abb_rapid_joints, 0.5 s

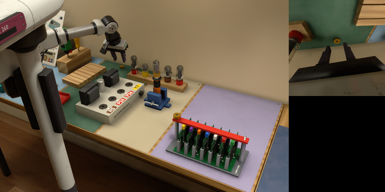R joints -38 82 88 84 112 76 138, 897 -46 66, 35 -2 -94, 9 100 2, 41. Torso joints 641. Base. Camera -398 -576 751, 80 25 -55, 27 -96 -4
MoveAbsJ [-37.8,82.3,88.2,83.8,112.0,76.2,138.0], vmax, fine, tool0;
g_MoveTo 40.5;
Set_torso [641.1];
Set_base [0.0,0.0,0.0];

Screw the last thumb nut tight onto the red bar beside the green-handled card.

MoveAbsJ [-36.6,79.7,89.1,80.8,114.2,74.0,139.3], vmax, fine, tool0;
Set_base [0.1,0.0,0.0];
